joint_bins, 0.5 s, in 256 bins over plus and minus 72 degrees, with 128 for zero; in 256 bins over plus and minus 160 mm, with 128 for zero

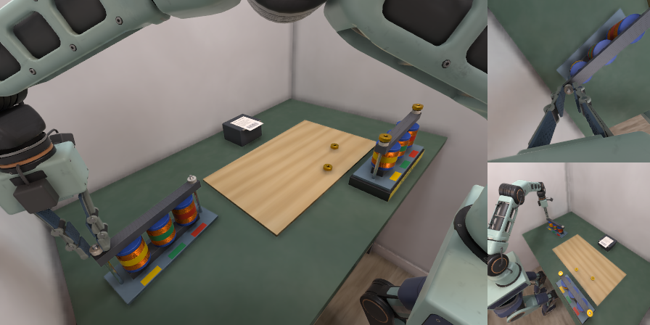R joints -36 55 11 54 -10 72 63, 524 430 947, 0 0 -100, -30 -95 0, 21. Torso joints 349. Base. Camera 130 384 1276, 64 -52 -57, -68 -73 -9

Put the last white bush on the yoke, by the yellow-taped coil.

128 128 128 128 128 127 128 59 128 128 128 128
